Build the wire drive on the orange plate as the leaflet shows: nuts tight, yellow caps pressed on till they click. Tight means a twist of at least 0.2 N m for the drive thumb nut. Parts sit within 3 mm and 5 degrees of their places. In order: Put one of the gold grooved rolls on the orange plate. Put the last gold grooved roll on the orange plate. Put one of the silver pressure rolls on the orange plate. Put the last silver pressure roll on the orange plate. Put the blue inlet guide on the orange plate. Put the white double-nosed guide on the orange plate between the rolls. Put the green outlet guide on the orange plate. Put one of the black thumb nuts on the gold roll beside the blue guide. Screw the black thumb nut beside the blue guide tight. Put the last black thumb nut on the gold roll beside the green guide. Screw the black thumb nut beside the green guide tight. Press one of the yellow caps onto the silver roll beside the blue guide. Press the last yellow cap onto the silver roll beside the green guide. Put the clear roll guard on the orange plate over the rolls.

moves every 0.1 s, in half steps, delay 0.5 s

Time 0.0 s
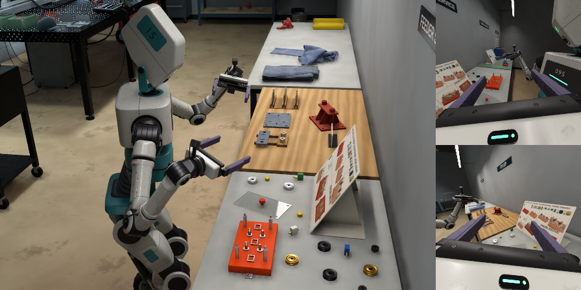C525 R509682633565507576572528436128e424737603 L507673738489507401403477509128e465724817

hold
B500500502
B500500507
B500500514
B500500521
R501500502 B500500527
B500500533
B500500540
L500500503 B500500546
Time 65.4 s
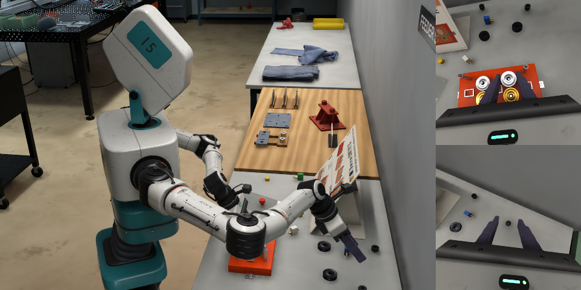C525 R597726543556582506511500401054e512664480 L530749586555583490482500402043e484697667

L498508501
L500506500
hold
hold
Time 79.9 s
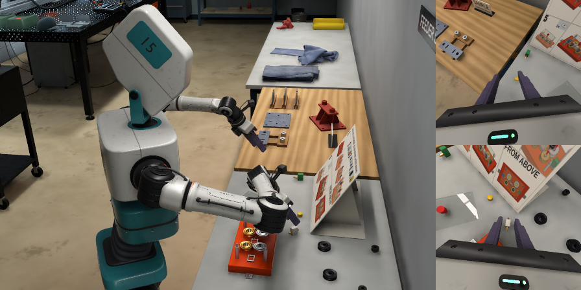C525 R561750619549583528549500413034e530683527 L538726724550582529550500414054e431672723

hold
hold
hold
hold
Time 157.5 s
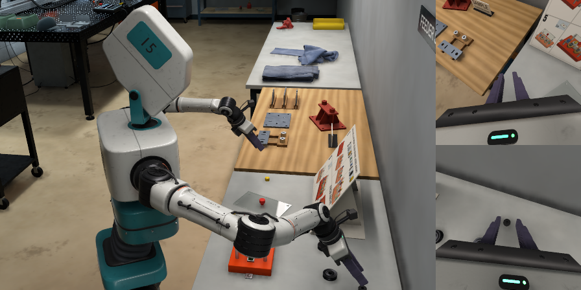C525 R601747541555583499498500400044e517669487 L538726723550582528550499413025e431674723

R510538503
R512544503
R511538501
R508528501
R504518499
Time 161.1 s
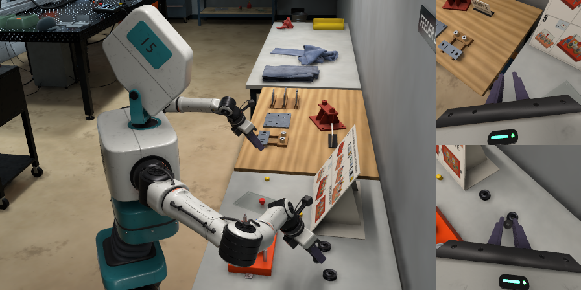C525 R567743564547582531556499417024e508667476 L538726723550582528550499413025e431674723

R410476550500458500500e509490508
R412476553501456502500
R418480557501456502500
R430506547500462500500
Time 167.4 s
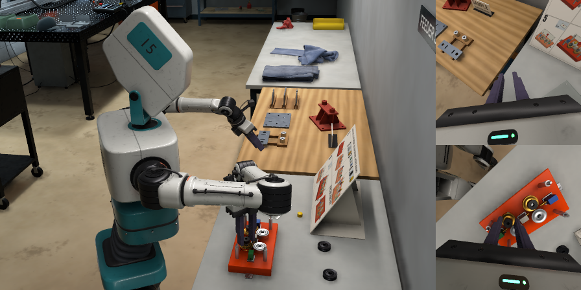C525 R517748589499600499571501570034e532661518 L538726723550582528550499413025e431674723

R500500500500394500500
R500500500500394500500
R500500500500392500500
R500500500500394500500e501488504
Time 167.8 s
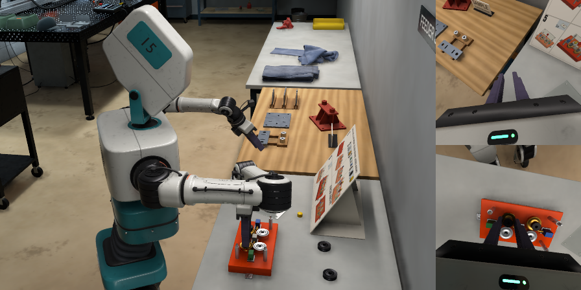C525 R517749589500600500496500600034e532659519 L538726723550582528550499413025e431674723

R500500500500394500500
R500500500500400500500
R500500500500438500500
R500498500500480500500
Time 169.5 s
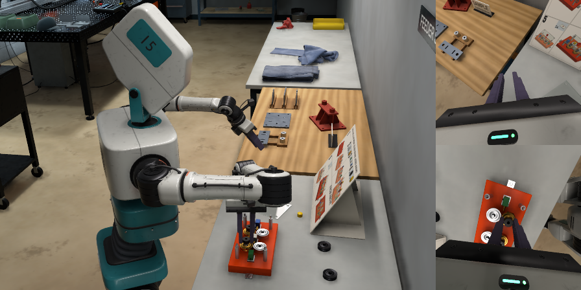C525 R517748589500600500400500509025e532656519 L538725723550582528550499413025e431673723

R500500500499606498500
R500500500499604498500
R501500502500604500500
R501500502500606500500
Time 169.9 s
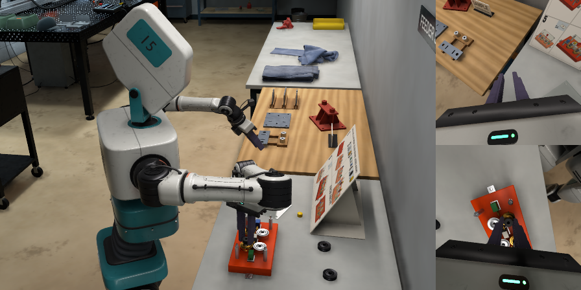C525 R517748589500600500436500577025e532658519 L538725723550582528550499413025e431673723

R501498502499606498500
R501498502500606500500
R501498502500606500500e500502500
R501498502500604500500
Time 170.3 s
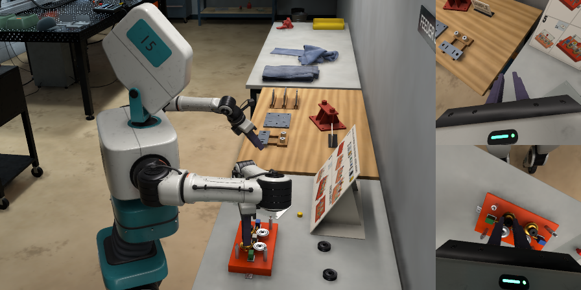C525 R517748589500600500511500599025e532660518 L538725723550582528550499413025e431673723

R501498502500604500500
R501498502500606500500
R501498502500606500500
R501498502499606498500
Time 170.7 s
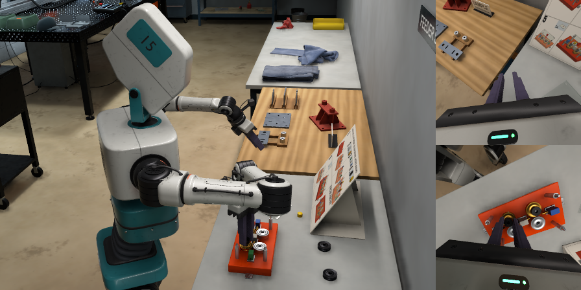C525 R517748589500600500580500560025e532661518 L538725723550582528550499413025e431673723

R501498502499606498500e500504503
R501498502500604500500
R501498502499604498500
R501498502499606498500
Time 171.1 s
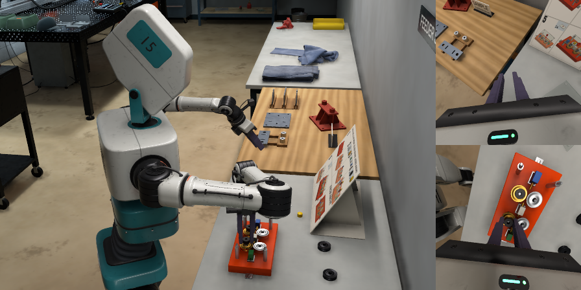C525 R517748589500600500596500473025e531664517 L538725723550582528550499413025e431673723

R501498502500606500500e499508498
R501498502499604498500
R501498502499604498500
R501498502499606498500e500506500
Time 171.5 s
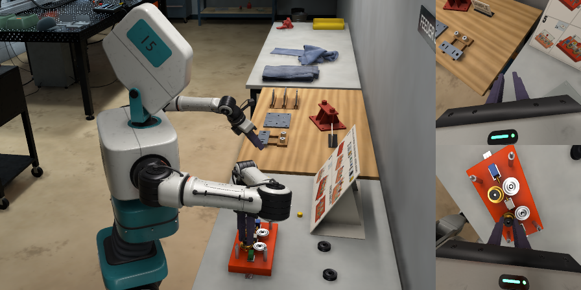C525 R517748589500600500556500417025e531666517 L538725723550582528550499413025e431673723

R501498502499606498500
R503498500499598498500
R503498500500560500500
R501498502500520500500
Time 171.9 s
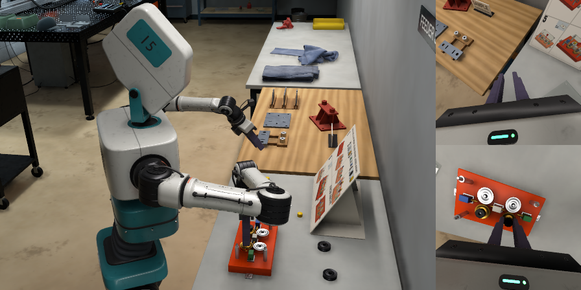C525 R517748589500600500468500405025e531669516 L538725723550582528550499413025e431673723

hold
hold
R501498502500498500514
R501498502500498500509
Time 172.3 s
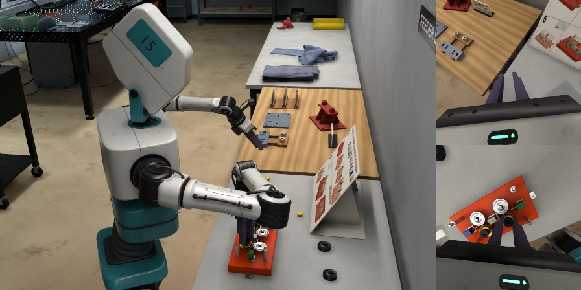C525 R517748589500600500416500445025e530671515 L538725723550582528550499413025e431673723

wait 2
R500498500
R499500498
R499500498500492500500
R499500498500456500500
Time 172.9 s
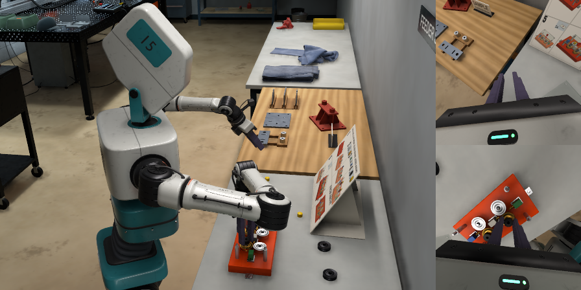C525 R517748589500600500416500446025e530671516 L538725723550582528550499413025e431673723

R500500500500416500500e502486503
R500502500500398500500
R500500500500396500500
R500500500500396500500
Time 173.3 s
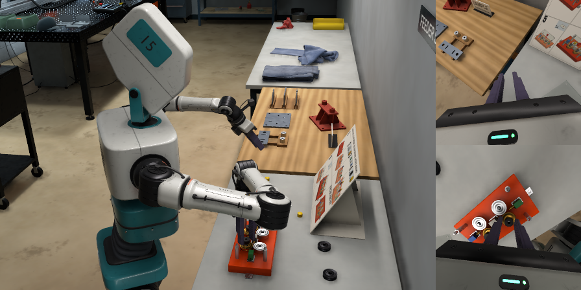C525 R517748589500600500416500445034e530670516 L538725723550582528550499413025e431673723

R500500500500394500500e502484506
R500500500498394501500
R500500500498396501500
R500500500501396502500
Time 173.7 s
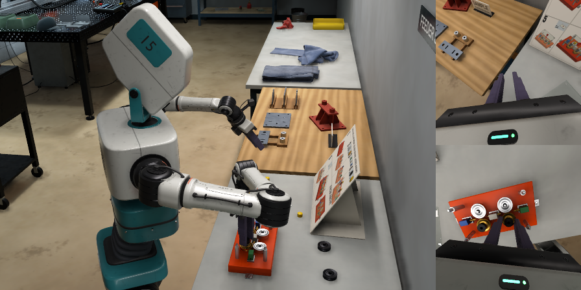C525 R517748589500600500465500406034e531668516 L538725723550582528550499413025e431673723

R500500500501396502500
R500500500501396502500e501486502
R500500500500394500500
R500500500500394500500
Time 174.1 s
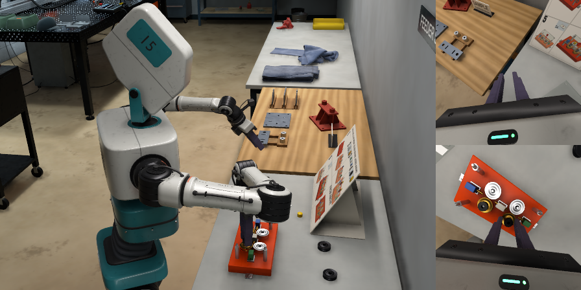C525 R517748589500600499544499410034e531665517 L538725723550582528550499413025e431673723

R499500498501396502500 L500500500
R500500500501396502500
R500500500500396500500e501486504
R501500502500396500500
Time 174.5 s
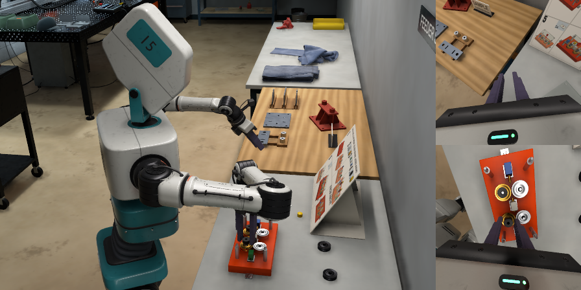C525 R517748589500600499595500470034e532663518 L538725723550582528550499413025e431673723

R500500500500394500500
R500500500500394500500
R500500500500396500500
R500500500498396501500
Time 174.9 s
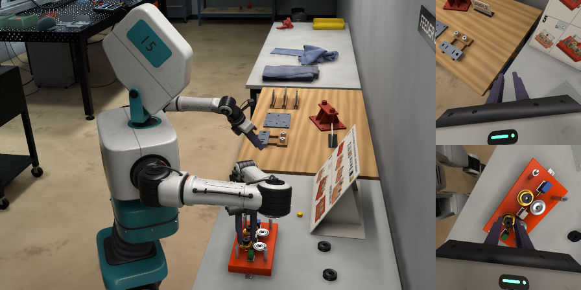C525 R517748589500600500588500548034e532661518 L538725723550582528550499413025e431673723

R500500500498396501500e501488504
R500500500501396502500 Le502500499
R500498500501394502500
R500500500500394500500
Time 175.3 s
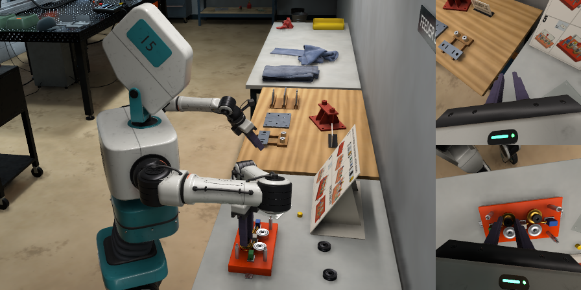C525 R517748589500600500515500599034e532660518 L538725723550582528550499413025e431673723

R499504498500396500500
R500500500500396500500
R500498500500402500500
R500500500500440500500
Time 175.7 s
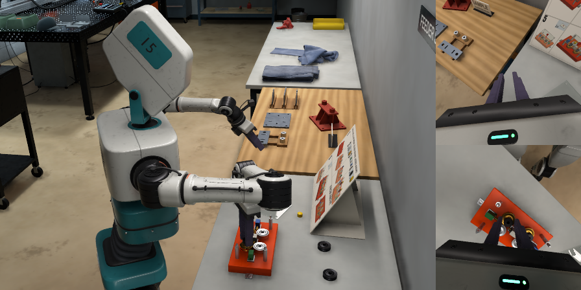C525 R517748589500600500447500585034e532657519 L538725723550582528550499413025e431672723

R500500500500480500500
hold
hold
hold
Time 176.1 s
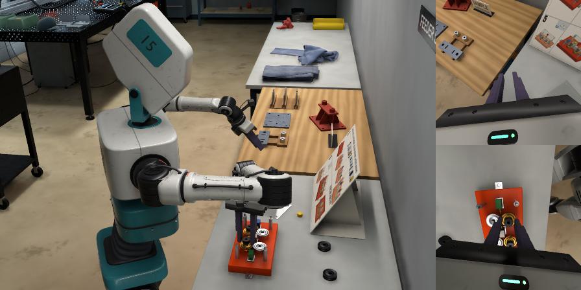C525 R517748589500600500402500521034e532657519 L538725723550582528550499413025e431673723

hold
R500502500
R500504500
hold
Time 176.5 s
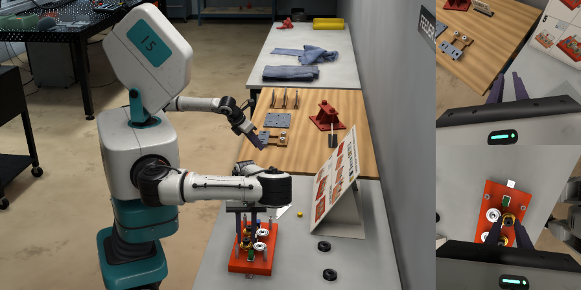C525 R517748589500600500400500504034e532657519 L538725723550582528550499413025e431673723

hold
hold
R500500500500500500466
hold
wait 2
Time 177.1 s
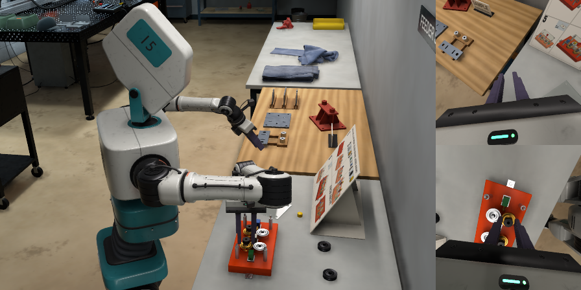C525 R517749589500600500400500504034e532657519 L538725723550582528550499413025e431673723

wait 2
R500500500500520500500
R500500500500564500500e501498502
R500500500500594500500
R500500500499602498500
R500500500499604498500
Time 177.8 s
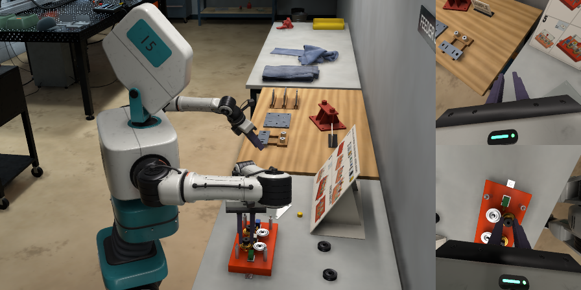C525 R517749589500600500400500506025e532657519 L538725723550582528550499413025e431673723

R500500500500606500500
R500500500500606500500e500504500
R500500500499604498500
R500500500499604498500
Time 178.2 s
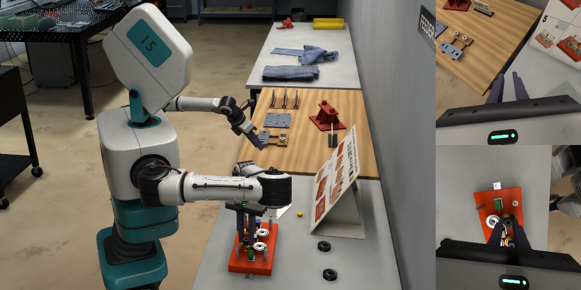C525 R517749589500600500428500569025e532658519 L538725723550582528550499413025e431673723

R500500500499604498500
R501500502500606500500
R501500502500606500500e500504503
R500500503499604498500
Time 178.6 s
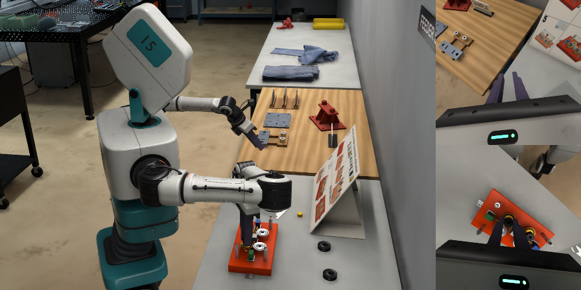C525 R517749589500600500490500600025e532659518 L538725723550582528550499413025e431673723

R500500503500604500500
R500500503500604500500
R501500502500606500500
R501500502500606500500e499506498
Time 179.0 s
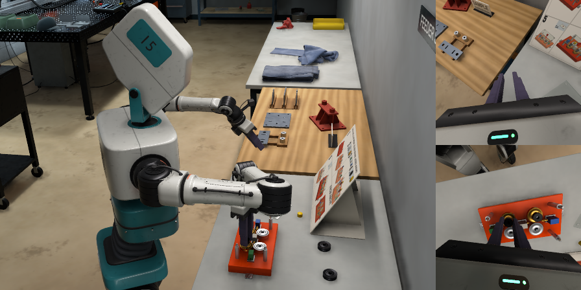C525 R517749588500600500566500576025e532661518 L538725723550582528550499413025e431673723

R501500502500604500500
R501500502500604500500
R501500502499606498500
R501500502499606498500e500506500
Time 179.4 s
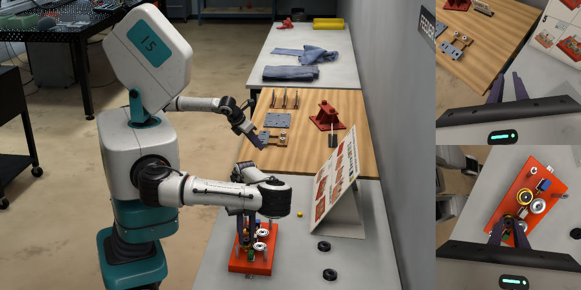C525 R517749588500600499600500505025e531664517 L538725723550582528550499413025e431673723

R501500502499604498500
R501500502499604498500
R501500502499606498500
R501500502499606498500
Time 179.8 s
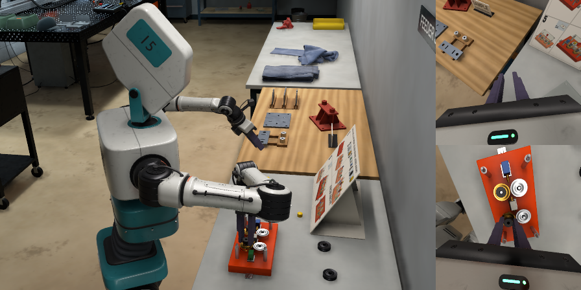C525 R517749588499600499565500424025e531666517 L538725723550582528550499413025e431673723

R503498500499604498500e500504503
R503498500499604498500
R503498500499606498500
R503498500497584500500
